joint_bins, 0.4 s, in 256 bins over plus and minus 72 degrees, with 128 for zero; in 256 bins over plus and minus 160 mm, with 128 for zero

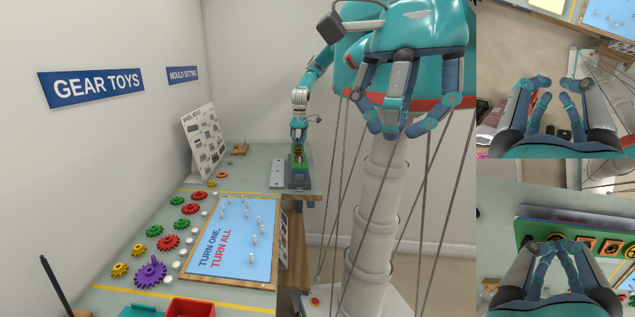R joints -5 72 -47 132 38 -69 21, 183 -355 117, 2 2 -100, 79 61 3, 3, tips 0 -7 122, 8 0 123, 0 10 122, -8 0 122. L joints 32 100 -29 129 -80 84 -2, 314 414 398, 1 0 -100, 72 -70 0, 21, tips 0 18 123, 18 0 123, 0 -17 123, -17 0 123. Torso joints 651. Base. Camera 510 667 477, -3 -93 -37, -100 6 -7

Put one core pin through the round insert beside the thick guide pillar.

128 127 127 126 127 129 127 0 128 128 128 128 128 129 128 128 128 128 128 128 128 128 128 128 128 128 128 44 128 128 128 128 128 128 128 128 128 128 128 128 128 128 128 128
